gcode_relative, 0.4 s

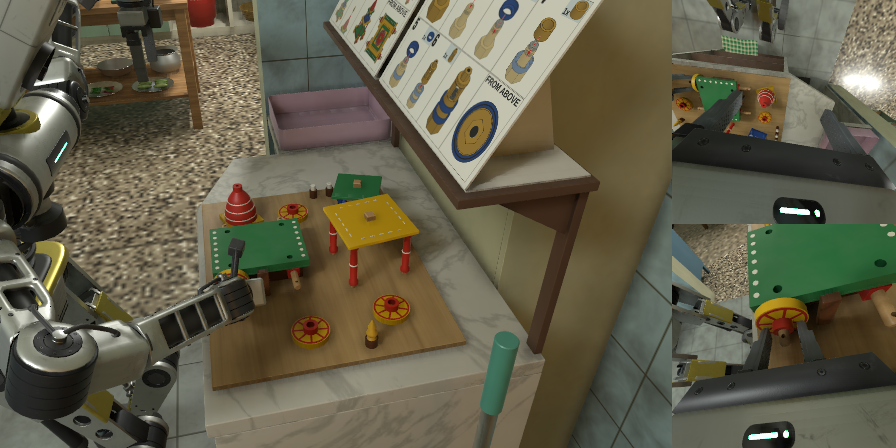R 382 -99 55, -9 78 -62, 99 11 0, 36. L 234 249 385, 0 0 -100, 0 100 0, 110. Base. Camera 490 -916 775, 9 81 -58, 99 -12 -1

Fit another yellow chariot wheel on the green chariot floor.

T1 G91 G1 X10.5 Y-20.8 Z10.1 A-0.6 B0.0 C-2.0 S36.4
